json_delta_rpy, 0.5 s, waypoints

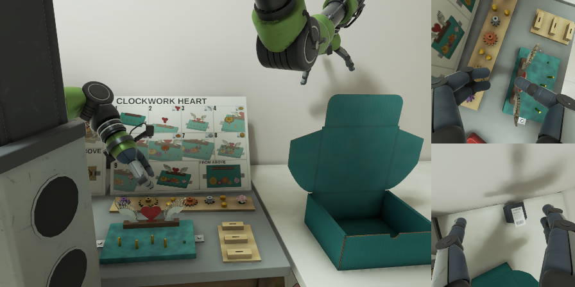R 729 -423 348, 56 -20 -81, 21 -91 37, 126, tips 0 -75 146, 12 74 147, -12 74 147. L 286 -21 105, 28 -42 -86, -83 -56 0, 37, tips 0 26 130, 12 -28 131, -12 -27 131. Base. Camera -356 -356 463, 91 24 -33, 27 -96 3

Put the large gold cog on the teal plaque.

{"right": {"position": {"x": -0.2, "y": 0.1, "z": 0.1}}, "left": {"position": {"x": 27.1, "y": 14.5, "z": -12.4}, "rotation": {"roll": 9.7, "pitch": 8.2, "yaw": 6.0}, "grip": 0.14, "thumb": {"thumb_x": 0.0, "thumb_y": -10.1, "thumb_z": -1.0}, "index": {"index_x": 0.0, "index_y": 9.6, "index_z": 0.2}, "middle": {"middle_x": 0.0, "middle_y": 9.5, "middle_z": 0.1}}, "base": {"forward": 0.1, "left": 0.0, "turn_left": 0.0}}
